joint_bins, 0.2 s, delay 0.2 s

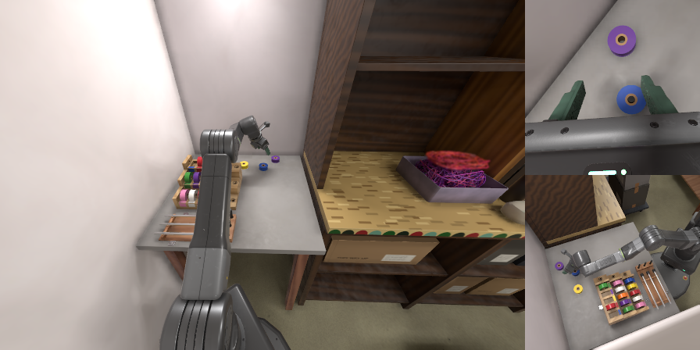R joints 35 65 32 -21 58 56, 661 -574 109, 18 -50 -85, -98 -15 -11, 72. Torso joints 469. Base. Camera -96 -51 619, 66 -45 -60, -56 -83 0

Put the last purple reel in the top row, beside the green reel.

133 136 135 100 100 136 168 128 128 128 128
